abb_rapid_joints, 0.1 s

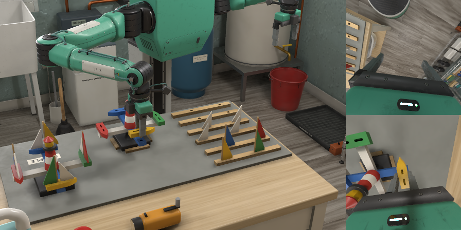R joints 89 79 -90 102 90 -90 128, 519 -507 956, 0 0 -100, 97 -25 0, 26. L joints 106 58 -86 120 -74 101 -116, 470 261 1095, 0 1 -100, 0 100 1, 110. Torso joints 609. Base. Camera 1748 -1349 1833, -68 55 -48, 62 78 1
T_ROB_R: MoveAbsJ [89.4,78.5,-89.8,102.5,89.7,-89.5,128.2], vmax, fine, tool0;
T_ROB_R: g_MoveTo 25.5;
T_ROB_L: MoveAbsJ [105.8,57.9,-86.5,120.2,-74.2,100.5,-116.0], vmax, fine, tool0;
T_ROB_L: g_MoveTo 110.0;
Set_torso [609.5];
Set_base [0.0,0.0,0.0];

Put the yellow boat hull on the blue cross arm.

T_ROB_R: MoveAbsJ [88.9,78.5,-89.9,102.5,89.6,-88.5,128.2], vmax, fine, tool0;
T_ROB_R: g_MoveTo 0.0;
